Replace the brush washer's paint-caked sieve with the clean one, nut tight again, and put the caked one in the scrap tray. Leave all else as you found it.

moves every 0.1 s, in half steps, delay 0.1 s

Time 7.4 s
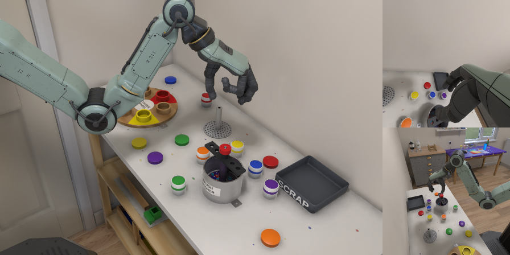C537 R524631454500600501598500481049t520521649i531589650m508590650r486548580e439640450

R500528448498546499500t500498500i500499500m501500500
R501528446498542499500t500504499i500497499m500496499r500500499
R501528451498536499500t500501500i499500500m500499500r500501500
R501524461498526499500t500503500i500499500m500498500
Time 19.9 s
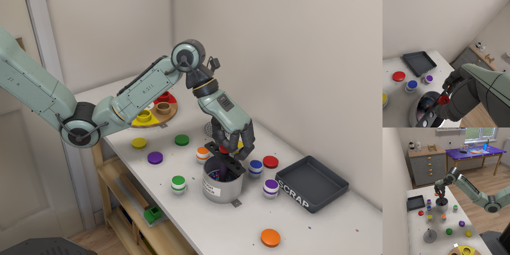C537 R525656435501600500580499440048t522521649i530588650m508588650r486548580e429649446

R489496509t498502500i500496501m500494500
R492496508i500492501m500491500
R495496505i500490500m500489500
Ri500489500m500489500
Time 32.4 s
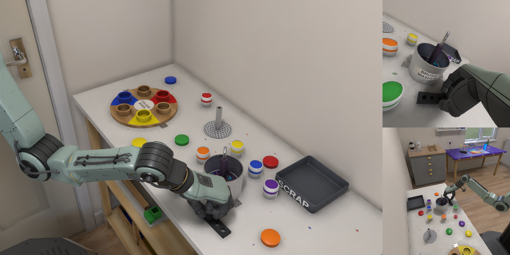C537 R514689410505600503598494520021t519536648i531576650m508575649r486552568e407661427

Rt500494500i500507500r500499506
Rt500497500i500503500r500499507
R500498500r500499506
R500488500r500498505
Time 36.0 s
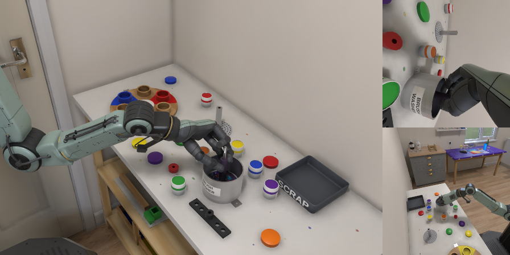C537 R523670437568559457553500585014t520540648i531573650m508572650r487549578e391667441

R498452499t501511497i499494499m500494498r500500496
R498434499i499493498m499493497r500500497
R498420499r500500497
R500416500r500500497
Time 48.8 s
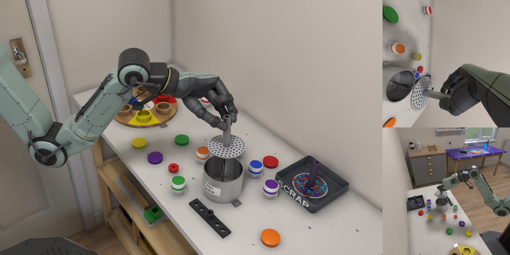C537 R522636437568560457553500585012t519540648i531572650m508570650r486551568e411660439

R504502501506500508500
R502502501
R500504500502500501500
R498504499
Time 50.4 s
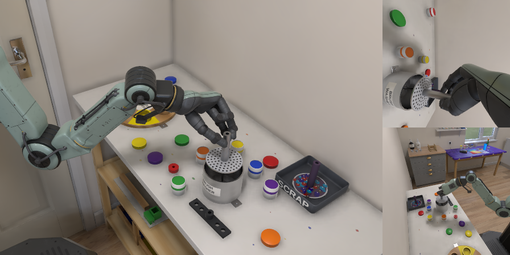C537 R523653437565564460553499585012t519540648i531572650m508570650r486551568e403663439

R498570501
R500566500
R500552500
R500536500
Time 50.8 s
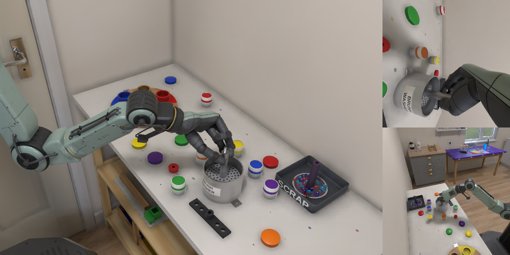C537 R523668437565565460554499584012t519540648i531572650m508570650r486551568e396665440

R500520500
R500512500t501509497i499495498m500496498r500501500
R500506500t500503499i500498499m500499499r500501500
Rt500499500i500501500m500501500r500499500
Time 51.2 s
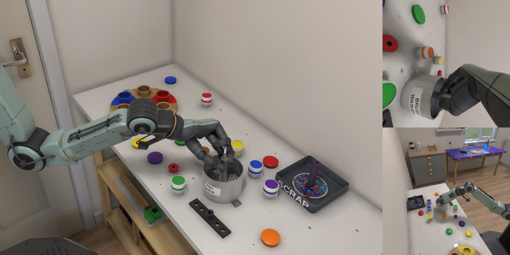C537 R523671437565564460553499584013t519540648i531572650m508570650r486552568e394666440

Rr500499500
Rt500499500i500501500m500501500
R500500500i500501500m500501500
Rt500497500i500503500m500503500
Rt500493500i500506500m500508500r500499503
Rt500491500i500508500m500510500r500499506
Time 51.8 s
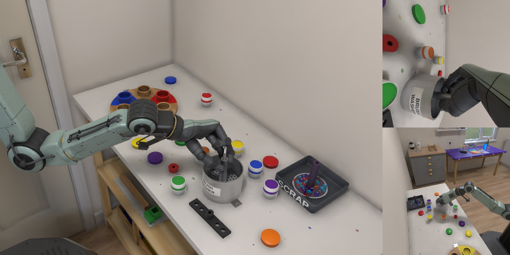C537 R523671437565564460553499584019t519537648i531575650m508574650r486551568e394666440

Rt500494500r500500508
Rr500499507
R498498501m500501500r500499506
R490492506i500501500m500501500
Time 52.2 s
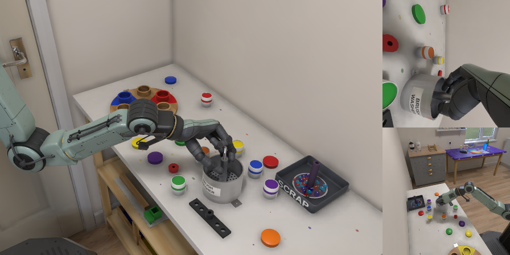C537 R523671437565564460553499584034t519530648i531582650m508582650r486549577e394666440

R482482512
R472470517501502502500
R466460517505506504500
R466450511512514508500
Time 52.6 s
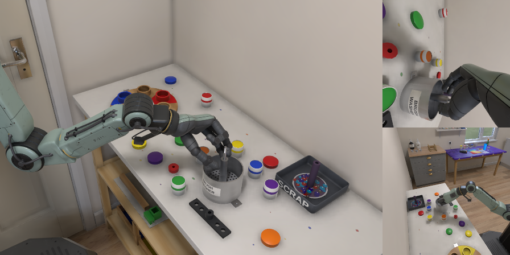C537 R518666440564565460554498584035t519529648i531583650m508583650r486549579e392666441

R469440498517520513500
R479442478523524515500
R487452459525526515500
R497470445524526517500
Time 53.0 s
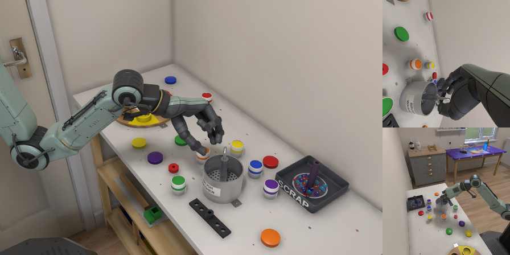C537 R512655438552576461567492574035t519529648i531583650m508583650r486549579e400664440

R502490440526528518500
R506510441526528518500
R509522444524528517500
R510532449524528517500
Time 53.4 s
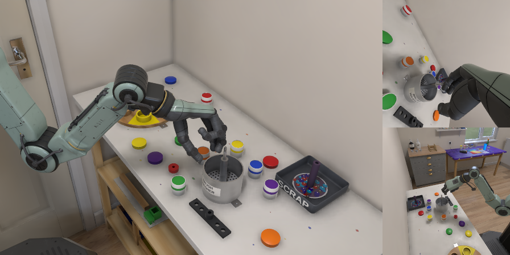C537 R512654425533589469582489556035t519529648i531583650m508583650r486549579e408661434

R510538455525528515500
R509546459525528515500
R508550463524528517500
R507556467523526515500
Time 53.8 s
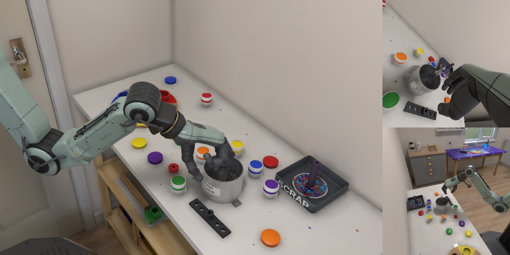C537 R513664416515597482593492535035t519529648i531583650m508583650r486549579e411659430

R506560472521524514500
R504558478520522512500
R504550485514518508500
R502538492509510505500
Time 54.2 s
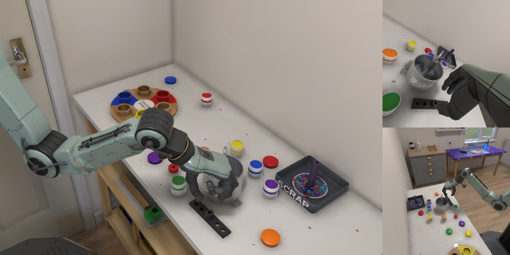C537 R514677411502600496598498517035t519529648i531583650m508583650r486549579e411659428

R501526498505506504500
R500518500
R500512500
hold
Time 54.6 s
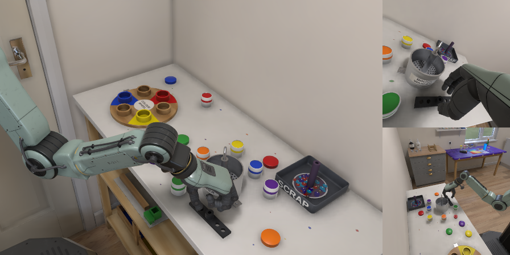C537 R514683410500600500599500513035t519529648i531583650m508583650r486549579e410659428

hold
hold
R500512500
R500524500
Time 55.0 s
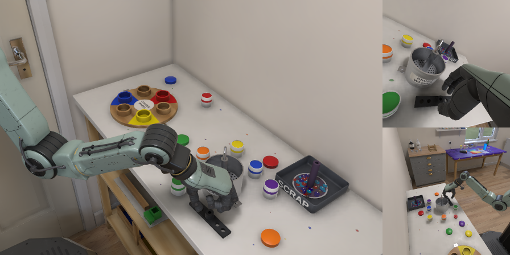C537 R514684410500600500599500513035t519529648i531583650m508583650r486549579e410659428

R498526499
R498522499t500501500i500498500m500498500
R500518500t500505500i500495500m500494500
R502512501t500508500i500492500m500491500
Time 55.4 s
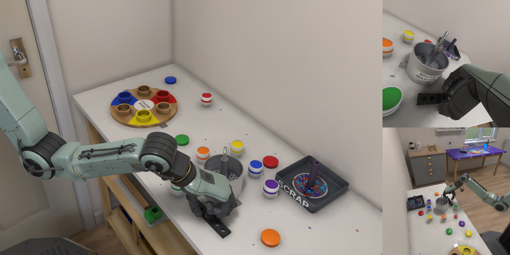C537 R514689410500600500599500513032t519531648i531581650m508581650r486549579e408660429

Rt500511500i500490500m500489500
Rt500510500m500494499
Rt500503500i500495500m500494499
Ri500498499m500498499
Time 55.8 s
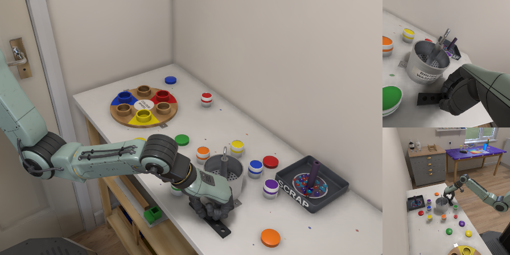C537 R514690410500600500599500513015t519539649i531573650m508572650r486549579e408660429

R500498500t501506497i499496498m500495498r500500498
R500486500t502513496i499494498m499494498r500500496
R499468502t502515495m499494497
R501442504500502500500i499493498m499493497r500500497
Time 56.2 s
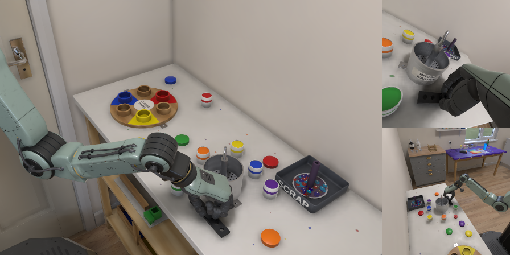C537 R514687410500600500599500513012t520541648i531572650m508571650r486549576e409660428

R502422507m500493497r500500497
R504406514500502500500t500512497r500500497
R509400521r500501497
R512400530500502500500r500501497
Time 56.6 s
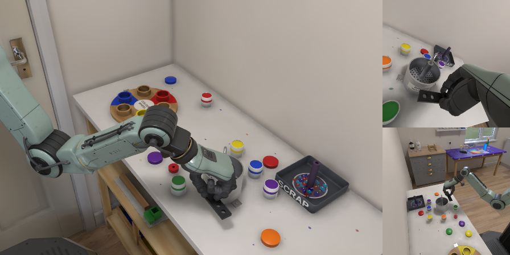C537 R515667413501600500599499512011t520541648i531571650m508570649r486549572e416656427

R515404542501504502500
R522414556r500501497
R525428565500502500500
R526452570
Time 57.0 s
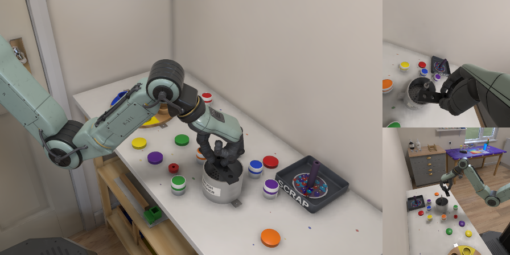C537 R519648425500600500600500509011t520541648i531571650m508571650r486550569e428649430

R525476567500502500500r500501498
R517498550
R510510530
R504514514
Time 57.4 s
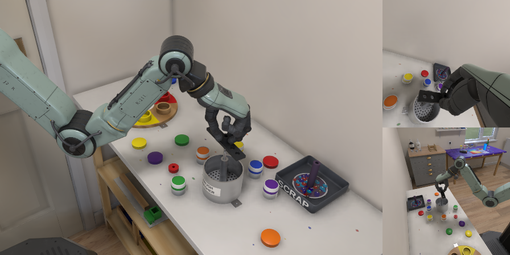C537 R523646436500600500600500508011t520541648i531571650m508571650r486551567e431647436

R501512504
R500508500
R501504498
R501502498
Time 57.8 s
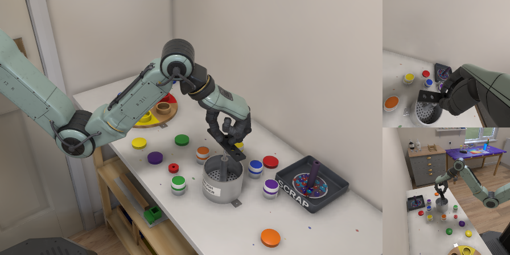C537 R524648437500600500600500508011t520541648i531571650m508571650r486551567e430648436

hold
hold
R498504499501500498500
R498508499503500497500t499513496
R498508499
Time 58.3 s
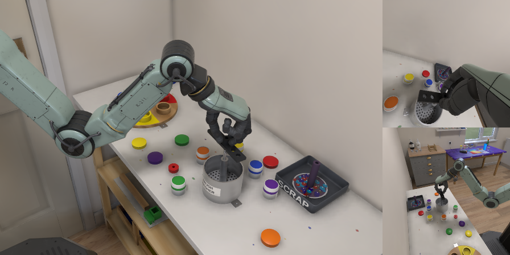C537 R523649436501600500600499508011t520541648i531571650m508571650r486551567e429649436

R500506500
R499506502
R499506502
R500506500
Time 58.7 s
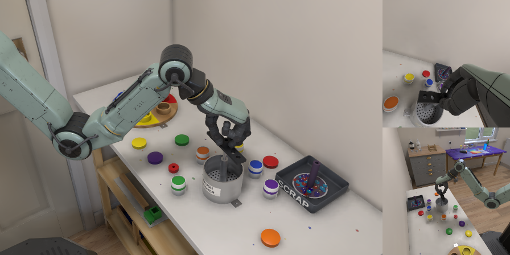C537 R523651437501600501600498508011t519541648i531571650m508571650r486551567e428650436

R500504500
R500502500
hold
hold
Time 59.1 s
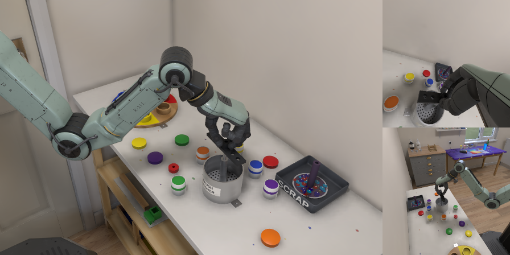C537 R523651437501600501600498508011t519541648i531571650m508571650r486551567e428650436

hold
R499514502498500499500
R499530502499500498500
R498536501
R498534499
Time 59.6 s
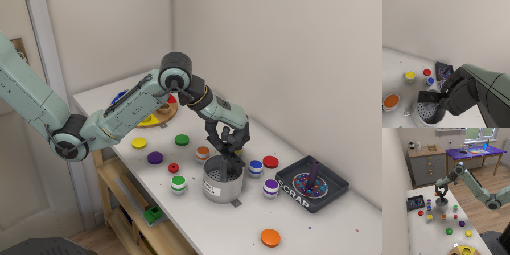C537 R523657437502600501600498508011t519541648i531571650m508571650r486551567e424652436

R500524500
R500514500t500508498i499496499m500496499
R500506500t500503499i500499499m500499499
R500502500t500499500i500501500m500500499
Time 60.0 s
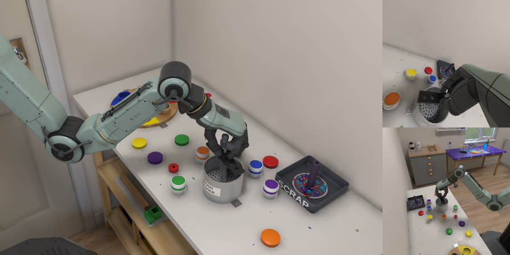C537 R523660437502600501600498508012t519540648i531572650m508571650r486551567e423654437

Rm500501500
Rt500499500i500501500
Ri500501500m500501500
Rt500497500i500503500m500503500
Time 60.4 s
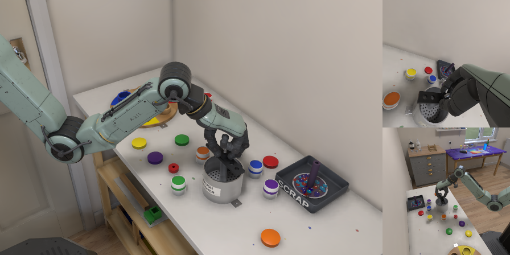C537 R523660437502600501600497508015t519539648i531573650m508573650r486551567e423654437

Rt500493500i500507500m500509500r500499504
Rt500491500i499510500m500512500r500497507
Ri499507500m500508500r500498509
Rm500503500r500498507
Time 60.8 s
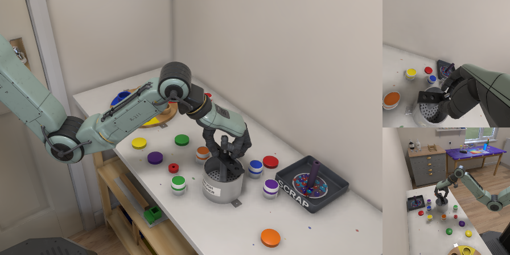C537 R523660437502600501600497508033t519531648i531582650m508584650r486549574e423654437

R500498500r500500505
R500486500t501496500i500503500m500503500r500500503
R498470501t501495500i500505500m500504500r500500502
R488456505500498500500
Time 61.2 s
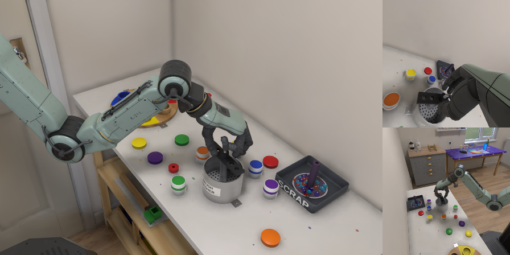C537 R523657437503600501600497508040t520527648i530585650m508586650r486548579e424653437

R476452512500494500500
R454464524499490502500
R434486536499488502500
R422514541499484502500
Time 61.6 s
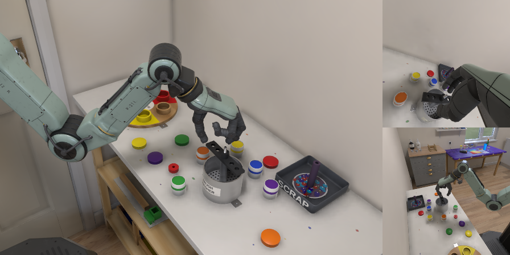C537 R514650442503600501599497515044t520525648i530588650m508587650r486548579e422654438

R420538540499480502500
R427556538499480504500
R435568534499478504500
R442578529501480502500
